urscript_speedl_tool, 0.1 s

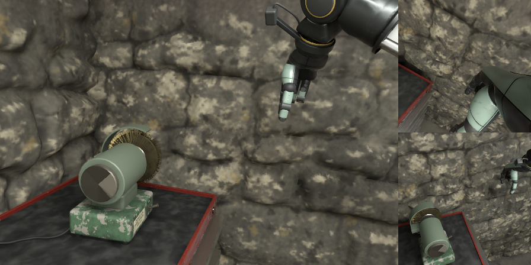R 176 76 609, -14 99 3, 24 1 97, 46, tips 15 5 124, 15 88 125, 6 44 74, -10 40 66. Camera 1344, 2 21 98, 100 -7 0

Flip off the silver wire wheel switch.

speedl(in_tool([0.068, 0.002, 0.232, 0.07, 0.57, -0.05]), a=5)
rq_move(171)
set_thumb([0.000, 0.033, 0.001])
set_index([0.000, -0.041, 0.000])
set_middle([0.000, 0.000, 0.000])
set_ring([0.000, 0.000, 0.000])
